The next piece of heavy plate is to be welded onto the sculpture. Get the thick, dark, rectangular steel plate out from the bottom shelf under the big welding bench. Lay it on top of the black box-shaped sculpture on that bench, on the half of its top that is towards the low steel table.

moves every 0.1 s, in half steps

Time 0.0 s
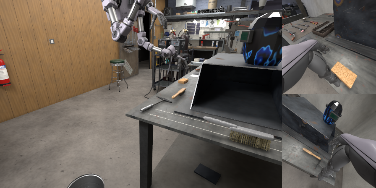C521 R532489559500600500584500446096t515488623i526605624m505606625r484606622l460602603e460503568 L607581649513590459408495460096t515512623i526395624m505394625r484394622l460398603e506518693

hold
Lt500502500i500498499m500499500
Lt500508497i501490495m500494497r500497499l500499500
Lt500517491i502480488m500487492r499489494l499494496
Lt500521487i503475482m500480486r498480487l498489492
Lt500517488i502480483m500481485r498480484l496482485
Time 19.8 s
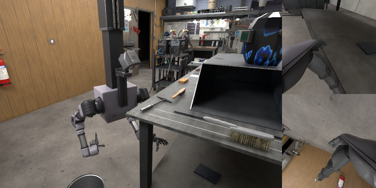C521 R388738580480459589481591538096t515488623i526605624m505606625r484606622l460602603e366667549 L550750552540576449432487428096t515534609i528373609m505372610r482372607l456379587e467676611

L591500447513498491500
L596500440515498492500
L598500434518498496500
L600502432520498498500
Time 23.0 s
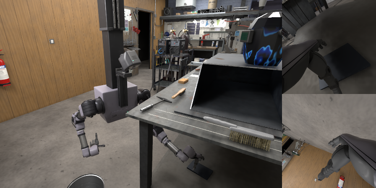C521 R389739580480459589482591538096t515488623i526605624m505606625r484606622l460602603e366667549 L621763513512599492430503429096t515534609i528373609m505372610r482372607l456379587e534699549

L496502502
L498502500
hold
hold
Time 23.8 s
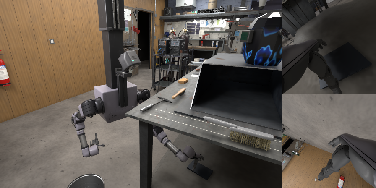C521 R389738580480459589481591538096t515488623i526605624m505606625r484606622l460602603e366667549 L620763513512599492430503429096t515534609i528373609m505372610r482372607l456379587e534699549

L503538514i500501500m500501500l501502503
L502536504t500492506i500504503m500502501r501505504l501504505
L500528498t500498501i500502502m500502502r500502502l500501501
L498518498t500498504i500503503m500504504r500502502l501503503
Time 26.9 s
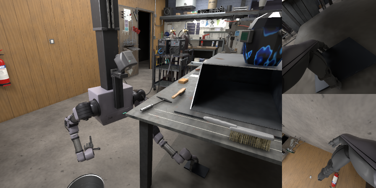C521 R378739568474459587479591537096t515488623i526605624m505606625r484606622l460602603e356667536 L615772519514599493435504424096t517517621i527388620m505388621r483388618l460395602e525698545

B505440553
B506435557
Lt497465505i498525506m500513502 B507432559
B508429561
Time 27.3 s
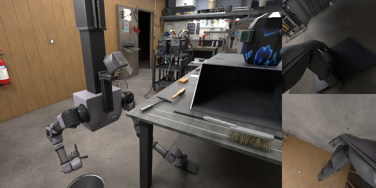C521 R350739534459459581473591532096t515488623i526605624m505606625r484606622l460602603e338667503 L592772528515599496449504414096t517517621i527388621m505388621r483388618l460395602e503698539

B508428563
Lt496466505i499525505 B507431561
B506434558
B506441551
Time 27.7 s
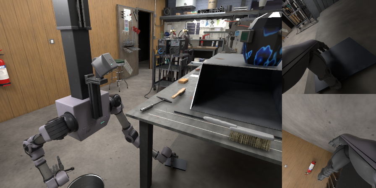C521 R332739501447459574468591528096t515488623i526605624m505606625r484606622l460602603e323667464 L572772533515599498463504407096t516518620i527389621m505388621r483388618l460395602e480698528

B505449545
B504456539
B502466530
B501477520
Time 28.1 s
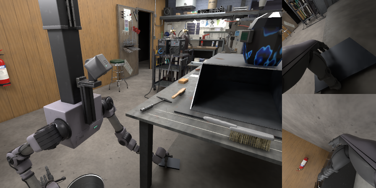C521 R322739473438459567465591523096t515488623i526605624m505606625r484606622l460602603e318667438 L557772533516599500475504403096t515518620i527389621m505388621r483388618l460395602e466698519

B501489510
Lt497467505i499525505
hold
Li499524505
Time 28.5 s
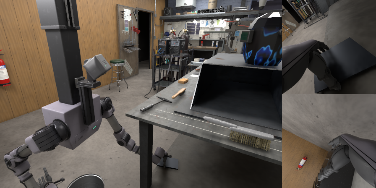C521 R322739472438459566465591523096t515488623i526605624m505606625r484606622l460602603e318667434 L555772534515599500476504403096t514519620i526390621m505389621r483389618l460395602e464698518

hold
hold
hold
L494500503500502500500
L490500503500506500500t500467506i499523505m500512502
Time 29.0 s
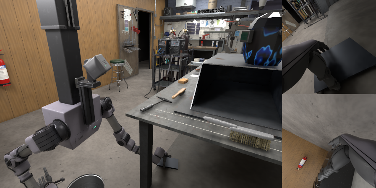C521 R322739472438459566465591523096t515488623i526605624m505606625r484606622l460602603e318667434 L555772534515599501476504403096t513519620i526390621m505389621r483389618l460395602e464699518

L484502504500512500500
L478502502500516502500
L472502501500518502500
L466502501500522502500i499524505
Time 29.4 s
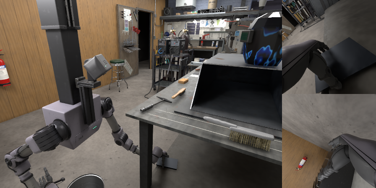C521 R322739472438459566465591523096t515488623i526605624m505606625r484606622l460602603e318667434 L552772534516599499466505406096t517518620i526390621m505389622r483389619l460395602e458700521

L462502502500524502500t496463504i498529506m500517503l501503502
L462502500498524502500
L464504500498522502500t495465504i498528506m500519503r501508503l501503502
L464510502496520504500i499521504m500521503r501509503
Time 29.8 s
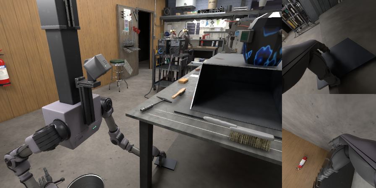C521 R322739472438459566465591523096t515488623i526605624m505606625r484606622l460602603e318667434 L548770534517598499452507413096t517509623i525401625m505388623r484390619l460399604e450702526

L471514507497514506500t500466503i499516504m500517504r500503501l501503502
L472514505497510506500t498479503i499510503m500512503r500502501
Lt499493502i500503501m500504501r500501500l500501500
Lt499502499i500499499m500501499r500501500l499498499
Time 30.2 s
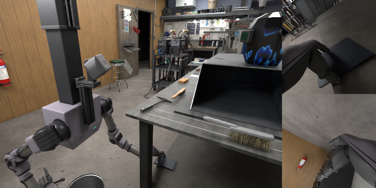C521 R322739472438459566465591523096t515488623i526605624m505606625r484606622l460602603e318667434 L546770534517599498447507416096t518507624i525401626m505385623r483389619l461401605e446702528

Lt498504498i500499499m500501499r500500499l499497498
Li500499499m500501499r500499500l499497498
L488514505t499503498i500499500m500500499r500499500l500498499
Lt500504498i500498500m500499498r500497498l499493496
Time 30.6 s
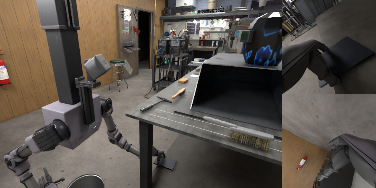C521 R321739472438459566465591523096t515488623i526605624m505606625r484606622l460602603e318667434 L545770534516599498446507416096t517511622i526397625m505384621r483387618l460399604e446702528

Lt499510497i501493498m500496495r499495496l498489493
Lt499515495i502486493m500492492r499490492
Lt499516492i502480488m500490491r499490493l498491493
Li502482487m500494495r499491494
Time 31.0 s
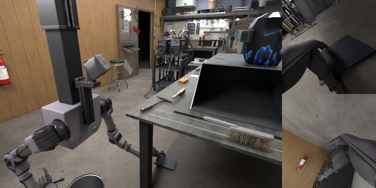C521 R321738472438459566465591523096t515488623i526605624m505606625r484606622l460602603e318667434 L544772534515599497447505416096t516523617i528380616m505375612r482377610l458387595e445702528

Li502486488m500499499r500496498l499496496
Lt499505496i500498498m500502502r500499500l499497497
Lt500499500i500504503m500503503r500502501
Lt500499501i499506505r500503502
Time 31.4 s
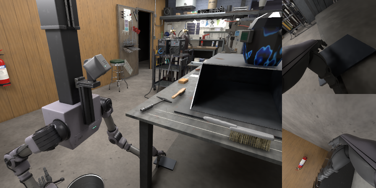C521 R321738472438459566465591523096t515488623i526605624m505606625r484606622l460602603e318667434 L544772535515599496447505415096t515530613i528374611m505376613r482375609l457385593e446702529

Lm500501501
L498498500
L500486500
L500472502498500500500t500500501i500502501m500502501r500502501l500502502
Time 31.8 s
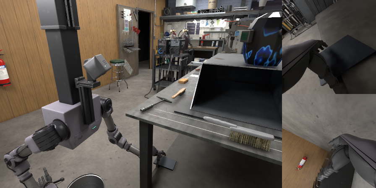C521 R321738472438459566465591523096t515488623i526605624m505606625r484606622l460602603e318667434 L544771534514599496447504415096t515530614i528378613m505377614r482377611l457384593e446702529

L503458510494500501500t500495503i499506504m500505504r501505504l501505504
L506452518490498501500t500491504i499509506m500508506r501508506l502508506
L509452527484496500500t500489505i499511507m500510507r501510507l502509507
L509460533478494502500i499511507m500511507r501511507l502509507
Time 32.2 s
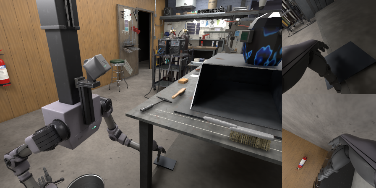C521 R321738472438459566465591523096t515488623i526605624m505606625r484606622l460602603e318667434 L545762537515598490448499415096t515522618i527386619m505384620r483385617l459392599e445700536

L510472535472494505500i499511506m500511505r501511505l502509506
L510480535471494507500t500498501i499511504m500512503r501511503l502509505
L508488539467492509500t500497502i499511502m500511501r501511501l502508504
L506492540467490511500t500495502i499509500m500510500r501510500l501507503
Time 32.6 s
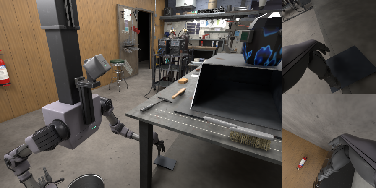C521 R321738472438459566465591523096t515488623i526605624m505606625r484606622l460602603e318667434 L546757545511594467454476415096t516516622i525402626m505401625r485401622l462404606e448694551

L502496542465490514500t500493503i499509500m500510500r501510500l501507503
L498498542463490514500t499492502i499509500m500511500r501510500l501507503
L494500543463488514500t499490502i499510500m500511500r501511500l502508502
L491502545463486512500t500491501i499510500m500511500r501511500l502509501
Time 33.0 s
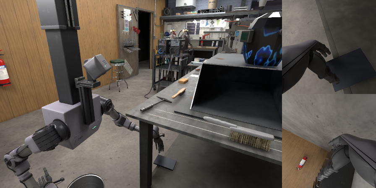C521 R321738472438459566465591523096t515488623i526605624m505606625r484606622l460602603e318667434 L546756552506584445464451421076t515505624i524414625m505414625r486414622l464414610e453684565

L486500542465484512500t500491500i499511500m500511500r501511500l502510500
L482500540465484512500t500490500i499511500m500511500r501511500l502509500
L480504536465482510500t500489500i499511500m500511500r501511500l502510500
L475506535465482508500t500489500i500505500m500505500r500505500l501505500
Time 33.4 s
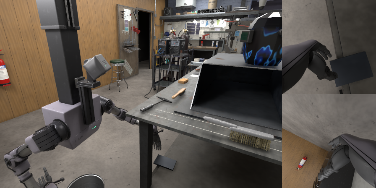C521 R321738472438459566465591523096t515488623i526605624m505606625r484606622l460602603e318667434 L542756560509568427477430432050t515493625i523428626m505428625r487428622l466426610e455674574

L471510531467480507500t500489500i500505500m500505500r500505500l501503500
L469514529466478505500t500489500m500503500l501503500
L466518524466478503500t500489500i500503500
L466520518468478501500t500496500i500503500
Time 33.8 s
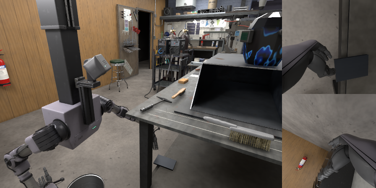C521 R321738472438459566465591523096t515488623i526605624m505606625r484606622l460602603e318667434 L536759565519549415488415448033t515480625i522431625m505431625r487431622l467430610e455669578

L463522512468476501500t501484497i499509498m500505499
L462524506470474499500t500498500i500500499m500501500
L462526502472474497500t500496499i500500499
L462528500472472497500t499503501i500495501m500498501
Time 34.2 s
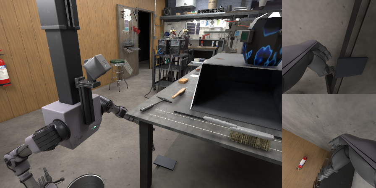C521 R321738472438459566465591523096t515488623i526605624m505606625r484606622l460602603e318667434 L529763566536530411495406466026t515474624i522434624m505433625r487431622l467430610e452669579

L463526496471472495500
L467524493471472495500m500499500
L469524487473472495500
L472524483473470493500
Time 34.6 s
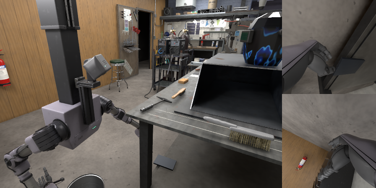C521 R321738472438459566465591523096t515488623i526605624m505606625r484606622l460602603e318667434 L524767564554511417496401484028t515475624i522432625m505432625r487431622l467430610e449673576

L476524480475470492500
L484522478475470492500
L493518473475470494500
L501518468477472494500
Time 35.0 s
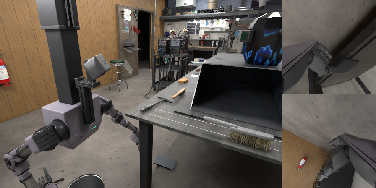C521 R321738472438459566465591523096t515488623i526605624m505606625r484606622l460602603e318667434 L521770561569496428493400499028t515475624i522432625m505431625r487431622l467430610e445679571

L513516467481476496500
L519512466485480495500
L516506476
L505502491496496500500
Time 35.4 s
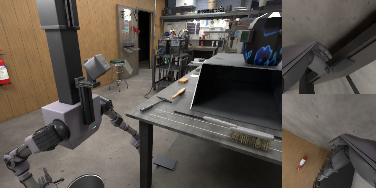C521 R321738472438459566465591523096t515488623i526605624m505606625r484606622l460602603e318667434 L524773555578487439489401508028t515475624i522432625m505431625r487431622l467430610e445684566

hold
L498500504500500500500
hold
hold
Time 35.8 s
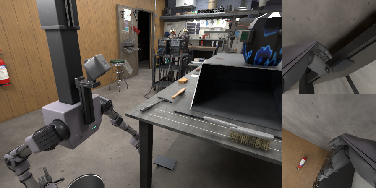C521 R321738472438459566465591523096t515488623i526605624m505606625r484606622l460602603e318667434 L524773555578487439490401508028t515475624i522432625m505431625r487431622l467430610e445684566

hold
hold
L502500500
L502498502
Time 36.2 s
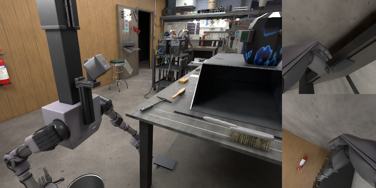C521 R321738472438459566465591523096t515488623i526605624m505606625r484606622l460602603e318667434 L525773555578487439490401508028t515475624i522432625m505431625r487431622l467430610e445684566

hold
L502500500
hold
hold
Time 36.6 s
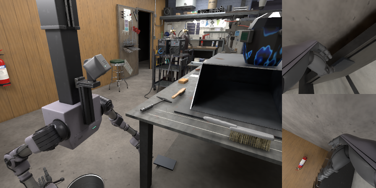C521 R321738472438459566465591523096t515488623i526605624m505606625r484606622l460602603e318667434 L525772555578487439490401508028t515475624i522432625m505431625r487431622l467430610e445684566

L510502515
L521504524
L537502506500500498500
L548500477
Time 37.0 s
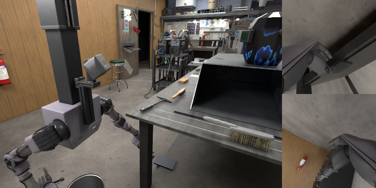C521 R321738472438459566465591523096t515488623i526605624m505606625r484606622l460602603e318667434 L530773557578486439489401508028t515475624i522432625m505431625r487431622l467430610e452685563

L554500458
L552502457
L545502463
L535500472
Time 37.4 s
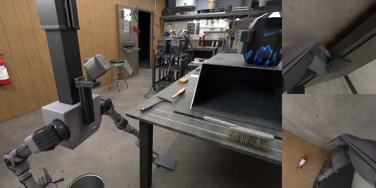C521 R321738472438459566465591523096t515488623i526605624m505606625r484606622l460602603e318667434 L540773548578486439489401508028t515475624i522432625m505431625r487431622l467430610e457687558

L524500483
L515500490
hold
hold
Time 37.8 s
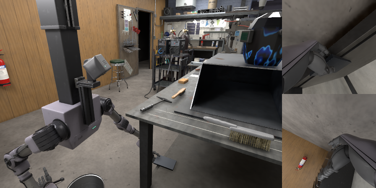C521 R321738472438459566465591523096t515488623i526605624m505606625r484606622l460602603e318667434 L542773547578486439489401508028t515475624i522432625m505431625r487431622l467430610e459687556

hold
L504498498t500496500i500502500m500503500r500504500l501504500
Lt500495500i500504500m500505500r500505500l501505500
Lt500495500m500505500r500505500l501506500
Lt500495500i500504500m500505500r500505500l501506500
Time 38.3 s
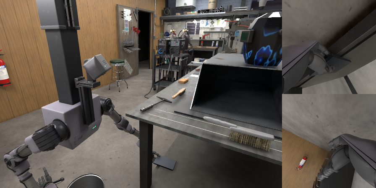C521 R321738472438459566465591523096t515488623i526605624m505606625r484606622l460602603e318667434 L542773547578486439489401508020t515471624i522436625m505436625r488435622l468435610e459687556

Lt500496500i500504500m500505500r500505500l501506500
Lt500496500i500503500m500505500r500505500l501507500
Lt500496500i500504500m500501500r500505500l501507500
Lt500496500i500499500m500500499r500500499l501507499
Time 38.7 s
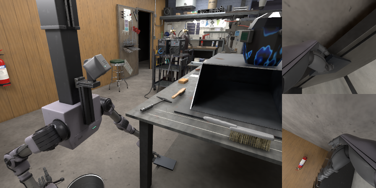C521 R321738472438459566465591523096t515488623i526605624m505606625r484606622l460602603e318667434 L543773547578486439489401508011t515465625i522439625m505439626r488440622l470443610e459687556

Lt500495500r500500499l500502499
Lt501492498i500504499m500504499r500503499
Lt503477490i499513496m500509497r500503499l500502499
Lt505464480i498521492m500513495r500505498l500504499
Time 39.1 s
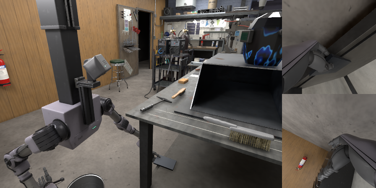C521 R321738472438459566465591523096t515488623i526605624m505606625r484606622l460602603e318667434 L543773547578486439489401508008t515463624i522440625m505440625r488440622l470442609e459687556

L496500502t506462477i498521490m500513494r501507498l500504499
L493500507t506462478i498521491r500506498l500504499
L487500509m500513494l500504499
L481500512l500504499
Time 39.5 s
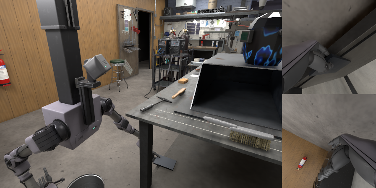C521 R322739472438459566465591523096t515488623i526605624m505606625r484606622l460602603e318667434 L542773547578486439488401508007t515462624i522440625m505440625r488440622l470443609e459687557

L479500514l500504499
L481500514
Lt503479491i499511496m500507497r500503499l500502500
Lt500499500i500500501m500501500r500500501l500499500
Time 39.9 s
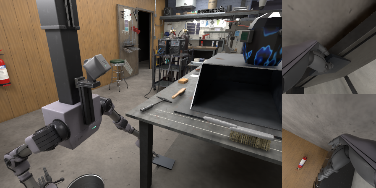C521 R321738472438459566465591523096t515488623i526605624m505606625r484606622l460602603e318667434 L540773548578486439489401508007t515462624i522440625m505440625r488440622l470443610e457687558

Lt500501500i500499500m500499500r500499500
hold
Lt500500499i500500499m500499499r500499499l500499500
Lt500500499i500499499r500499500l500499500
Lt500504500i500495500m500495500r500495500l499495500
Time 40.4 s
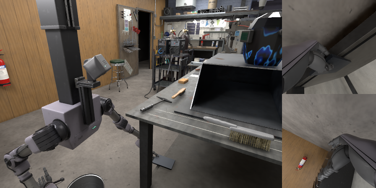C521 R321738472438459566465591523096t515488623i526605624m505606625r484606622l460602603e318667434 L540773549578486439489401508012t514465624i522438625m505438625r488438622l469441610e457687558

Lt501511500i501491500m500492500r499492500l499493500
Ll499493500
Lt500507500i500497500m500497500r500497500l499493500
hold
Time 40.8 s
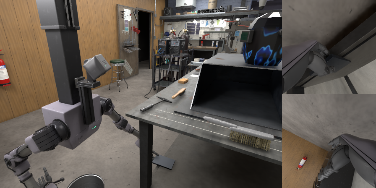C521 R321738472438459566465591523096t515488623i526605624m505606625r484606622l460602603e318667434 L539773549578486439489401508030t515475624i523430625m505430625r487431622l468433610e457687558

Li500502500m500501500
hold
Lt500499500
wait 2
L507500493
L515500488498500500500
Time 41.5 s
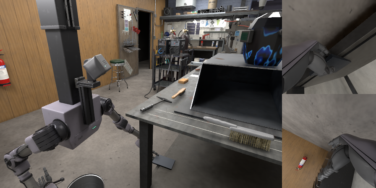C521 R321738472438459566465591523096t515488623i526605624m505606625r484606622l460602603e318667434 L540773548578486439489401508028t515475624i522432625m505431625r487431622l467430610e457687558

L517500488
L513500491
hold
hold
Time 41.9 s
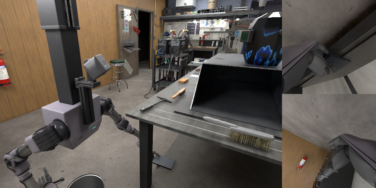C521 R321738472438459566465591523096t515488623i526605624m505606625r484606622l460602603e318667434 L542773547578486439489401509028t515475624i522432625m505431625r487431622l467430610e459687556

hold
Lm500501500r500502500l500502500
Lt500497500i500503500m500505500r500505500l501505500
Lr500505500l501505500
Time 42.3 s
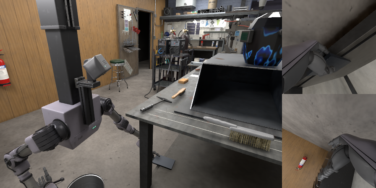C521 R321738472438459566465591523096t515488623i526605624m505606625r484606622l460602603e318667434 L542773547578486439489401509027t515474624i522432625m505433625r487433622l468432610e459687556

Lt500497500i500504500m500505500r500505500l501506500
Lt500497500i500504500m500505500r500505500l501506500
Lm500505500r500505500l501506500
Lt500497500i500503500m500505500r500505500l501506500
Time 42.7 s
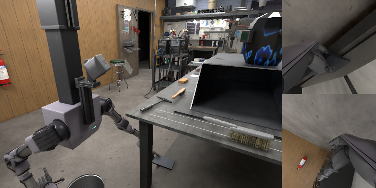C521 R321738472438459566465591523096t515488623i526605624m505606625r484606622l460602603e318667434 L542773546578486439489401509017t515470624i522438625m505439626r488439622l469440610e459687556

Lt500497501i500504501m500499500r500500499l501506500
Lt500497500i500504500m500499499r500500499l501506500
Lt500496500i500501500l500501499
Lt500495500i500499500
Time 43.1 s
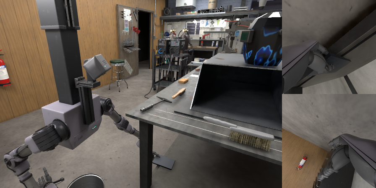C521 R321738472438459566465591523096t515488623i526605624m505606625r484606622l460602603e318667434 L542773546578486439489401509013t515467624i522439626m505438625r488439621l470443610e459687556

hold
Lt500495500
Lt501493498i499507498m500502500l500501500
Lt503477490i499515495m500506498r500503499l500502500
Lt505464480i498522490m500510495r500505498l500503499
Lt506461477i498523489m500510495r500506498l500504499
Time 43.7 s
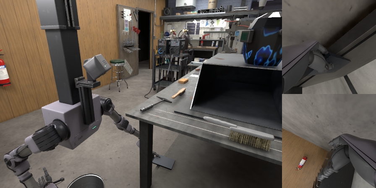C521 R321738472438459566465591523096t515488623i526605624m505606625r484606622l460602603e318667434 L542773546578486439489401509007t515462624i522440625m505440624r488440621l470442609e459687556

Li498524490m500511496l500504499
Li498523490m500510496l500503499
Ll500503499
Ll500503499
L500496502498500498500
L500490502496500496500
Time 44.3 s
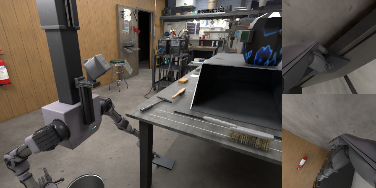C521 R321739472438459566465591523096t515488623i526605624m505606625r484606622l460602603e318667434 L542773546578485440488401509007t515462624i522440626m505440625r488440621l470442609e459687556

L500482500493500491500
L502472502489500487500
L506460501486500485500t506464479i498526488m500512495l500503499
L508452503486502485500
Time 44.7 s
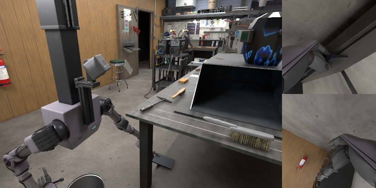C521 R320738472438459566464591523096t515488623i526605624m505606625r484606622l460602603e318667434 L541769546577477441482403514009t515461623i522438626m505437625r488438621l470443609e459687556

L510440503491502487500
L508434503491502487500t506463478i498527489r500506498l500501500
L507436505491506491500
L505448510491510493500
